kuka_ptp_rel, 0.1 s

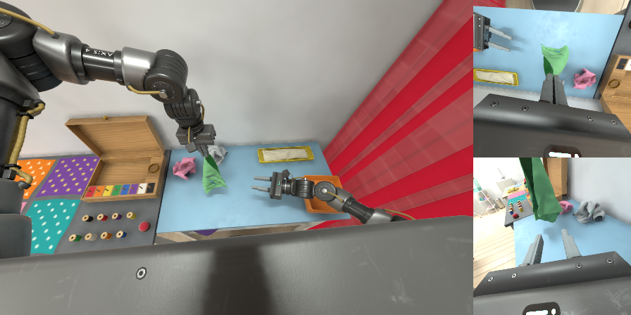R joints 6 40 -43 97 -27 15 22, 409 -119 165, 33 91 -26, 94 -35 0, 37. L joints 104 16 -109 111 -65 10 -5, 454 81 365, -6 -10 -99, 17 98 -11, 2. Torso joints 916. Base. Head -5 57. Camera 120 -6 838, 54 -5 -84, -9 -100 0

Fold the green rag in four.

R: PTP_REL {A1 0.10, A2 -0.98, A3 -0.43, A4 0.03, A5 0.09, A6 -0.88, A7 -0.33}
R: GRIP(35.2)
L: GRIP(0.3)
